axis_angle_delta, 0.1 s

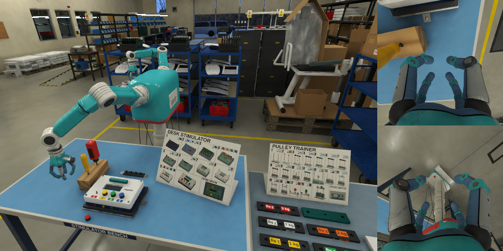R 360 -360 321, -1 0 -100, -100 -1 1, 72, tips 0 -43 123, 43 0 123, 0 43 123, -43 0 123. L 211 740 138, 1 0 -100, -63 78 0, 38, tips 0 26 123, 26 0 123, 0 -25 123, -25 0 123. Base. Camera -578 1371 800, 22 -86 -45, -97 -23 -2

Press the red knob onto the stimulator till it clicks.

right position: -0.1 0.0 0.0; gripper: 7.2; thumb: 0.0 0.0 -0.1; index: 0.0 0.0 -0.1; middle: 0.0 0.1 0.0; ring: 0.0 0.0 0.0
left position: -0.1 0.0 0.0; thumb: 0.0 0.0 0.0; index: 0.0 0.0 0.0; middle: 0.0 0.0 0.0; ring: 0.0 0.0 0.0
base: 0.0 0.0 0.0
